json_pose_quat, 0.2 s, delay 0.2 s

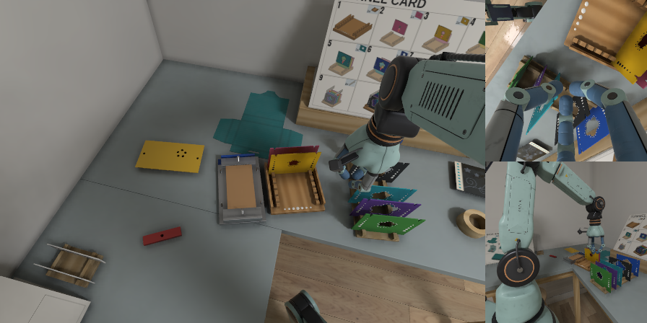R 266 -236 141, 1 -1 -100, 80 -60 1, 10, tips 0 -13 147, 11 7 147, -11 6 146. Base. Camera 168 127 638, 45 -32 -83, -58 -81 0
{"arm": {"position": [0.266, -0.236, 0.141], "rotation": [0.005, 0.894, 0.447, 0.003], "gripper": 0.010, "thumb": [0.000, -0.013, 0.147], "index": [0.011, 0.007, 0.147], "middle": [-0.011, 0.006, 0.146]}, "base": [0.000, 0.000, 0.000]}

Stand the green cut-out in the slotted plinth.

{"arm": {"position": [0.181, -0.259, 0.139], "rotation": [0.002, 0.909, 0.417, 0.000]}}
